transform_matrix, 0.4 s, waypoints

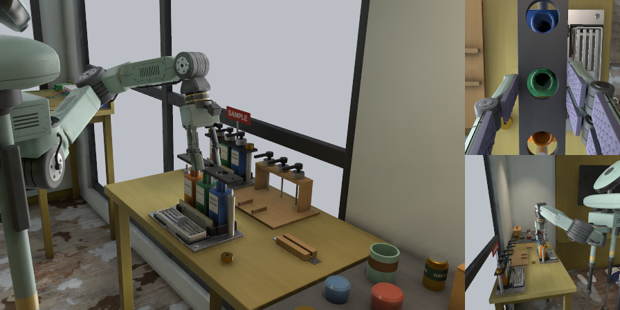R 550 -259 163, -8 -29 -95, -97 26 0, 45. Camera -271 -987 545, 75 59 -32, 62 -78 2
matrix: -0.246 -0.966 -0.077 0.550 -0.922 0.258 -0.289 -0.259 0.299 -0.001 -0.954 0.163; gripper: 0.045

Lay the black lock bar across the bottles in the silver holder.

matrix: -0.246 -0.966 -0.079 0.549 -0.922 0.258 -0.290 -0.259 0.300 0.002 -0.954 0.157; gripper: 0.036
